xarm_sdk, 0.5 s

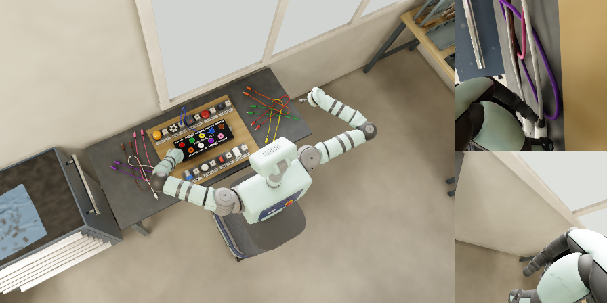R 358 -500 1061, -17 -19 -97, 77 -64 0, 11, tips 13 23 104, 13 55 105, 5 37 63. L 349 440 832, -70 19 -69, -26 -97 0, 10, tips 13 -23 105, 13 -56 106, 5 -36 62. Base. Camera -148 458 2694, 26 -22 -94, -47 -88 7
right.set_servo_cartesian([358.3, -500.1, 1061.2, -179.8, 14.9, 50.0])
right.set_gripper_position(112)
right.move_thumb(12.8, 22.9, 104.2)
right.move_index(12.6, 55.5, 105.4)
right.move_middle(5.2, 36.7, 62.8)
left.set_servo_cartesian([349.2, 439.7, 831.7, -180.0, 46.7, -15.0])
left.set_gripper_position(109)
left.move_thumb(12.7, -23.4, 104.6)
left.move_index(13.1, -56.2, 105.5)
left.move_middle(5.3, -36.4, 62.3)
base.move(0.0, 0.0, 0.0)

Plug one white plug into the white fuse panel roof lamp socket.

right.set_servo_cartesian([357.9, -500.1, 1061.3, -179.7, 14.9, 50.0])
right.set_gripper_position(111)
right.move_thumb(12.7, 22.5, 104.2)
right.move_index(12.9, 55.8, 105.8)
right.move_middle(5.1, 36.7, 63.1)
left.set_servo_cartesian([349.1, 439.3, 829.3, -179.9, 46.6, -15.0])
left.set_gripper_position(40)
left.move_thumb(12.9, -28.3, 104.4)
left.move_index(13.4, -50.1, 105.5)
left.move_middle(5.2, -36.1, 62.1)
base.move(0.2, -0.1, 0.0)
